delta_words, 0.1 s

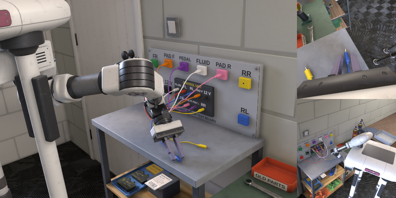R 62 556 925, 29 71 -65, -91 -1 -41, 24. Camera 572, -2 34 94, 100 7 0

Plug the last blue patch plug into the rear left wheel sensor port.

R down 1 away 1 cw 1 close 24
